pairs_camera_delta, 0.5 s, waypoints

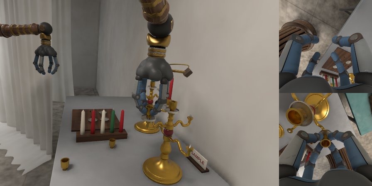R 36 55 607, -11 96 24, -86 3 -51, 25, tips 0 -23 179, 23 0 179, 0 22 179, -22 0 179. L -649 -151 1192, -11 97 24, -5 -24 97, 59, tips 0 40 179, 39 0 179, 0 -39 179, -39 0 179. Camera 468, 11 -97 -24

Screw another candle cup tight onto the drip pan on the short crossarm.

R: position x=-1 y=+3 z=+1 rotation rx=-0.6 ry=+5.3 rz=+1.5 grip=-14 thumb thumb_x=+0 thumb_y=+9 thumb_z=-5 index index_x=-15 index_y=+0 index_z=-8 middle middle_x=+1 middle_y=-14 middle_z=-7 ring ring_x=+14 ring_y=+0 ring_z=-7 | L: position x=+0 y=+0 z=+0 rotation rx=-0.1 ry=+0.0 rz=-0.1 grip=-1 thumb thumb_x=+0 thumb_y=+1 thumb_z=+0 index index_x=+0 index_y=+0 index_z=+0 middle middle_x=+0 middle_y=+0 middle_z=+0 ring ring_x=+0 ring_y=+0 ring_z=+0
